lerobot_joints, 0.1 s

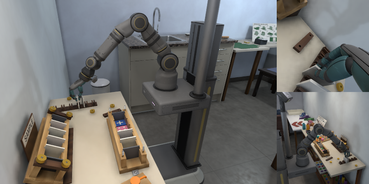R joints 10 32 3 104 34 8 -43, 569 -31 63, 1 0 -100, 100 5 1, 0, tips 13 32 104, 20 44 106, 5 45 105. Torso joints 507. Base. Camera 505 902 540, -26 -86 -44, -96 29 1
{"j1.pos": 9.9, "j2.pos": 32.0, "j3.pos": 3.4, "j4.pos": 104.4, "j5.pos": 34.3, "j6.pos": 8.2, "j7.pos": -43.1, "grip.pos": 0, "thumb_x.pos": 12.5, "thumb_y.pos": 32.5, "thumb_z.pos": 104.2, "index_x.pos": 20.0, "index_y.pos": 44.0, "index_z.pos": 105.6, "middle_x.pos": 4.9, "middle_y.pos": 44.9, "middle_z.pos": 104.5, "t1.pos": 506.8, "forward.pos": 0.0, "left.pos": 0.0, "turn_left.pos": 0.0}

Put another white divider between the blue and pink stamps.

{"j1.pos": 7.4, "j2.pos": 29.6, "j3.pos": 0.4, "j4.pos": 104.4, "j5.pos": 33.5, "j6.pos": 10.7, "j7.pos": -41.2, "grip.pos": 0, "thumb_x.pos": 14.8, "thumb_y.pos": 51.8, "thumb_z.pos": 95.8, "index_x.pos": 17.2, "index_y.pos": 33.4, "index_z.pos": 101.4, "middle_x.pos": 4.3, "middle_y.pos": 37.1, "middle_z.pos": 100.7, "t1.pos": 506.9, "forward.pos": 0.1, "left.pos": 0.1, "turn_left.pos": 0.0}
